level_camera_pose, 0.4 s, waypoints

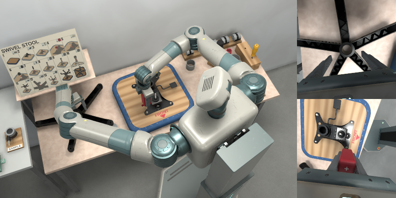R -76 1572 882, 0 100 0, 45 0 -90, 42. L -501 1694 869, 0 100 0, 81 0 58, 122. Base. Camera 1784, -3 87 49, 100 4 0
R481893471500600500545500410042 L375923467500600500581500558122 B500500500

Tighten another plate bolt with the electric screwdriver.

R481897470500600500544500410032 L375923467500600500582500558122
